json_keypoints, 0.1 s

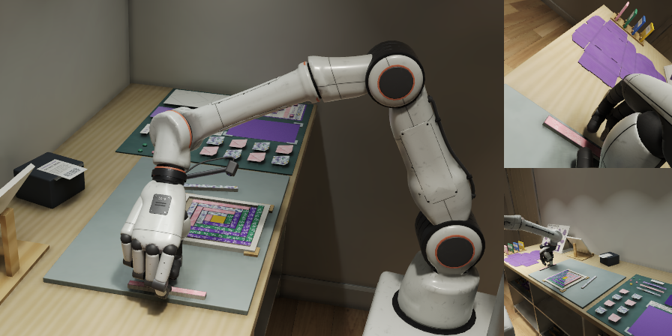R 543 266 25, -1 0 -100, -15 99 0, 13, tips 24 42 154, 25 91 157, 9 61 105, -14 57 94, -30 55 84. Base. Camera 101 1226 782, 26 -86 -43, -95 -32 6
{"arm": {"points": [543.7, 266.2, 144.9, 545.3, 249.9, 24.9, 540.4, 282.1, 24.9], "thumb": [24.1, 42.4, 154.5], "index": [24.7, 91.2, 156.7], "middle": [8.9, 61.3, 104.8], "ring": [-14.3, 56.7, 93.6], "little": [-30.4, 55.1, 84.3]}, "base": [0.0, 0.0, 0.000]}

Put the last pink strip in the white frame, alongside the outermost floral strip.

{"arm": {"points": [541.3, 266.7, 139.8, 543.2, 252.7, 19.9, 539.3, 279.0, 19.7], "thumb": [24.1, 46.5, 154.4], "index": [24.7, 87.0, 156.7], "middle": [9.3, 61.3, 104.2], "ring": [-14.4, 56.7, 93.5], "little": [-30.5, 55.9, 84.1]}, "base": [0.0, -0.1, 0.000]}
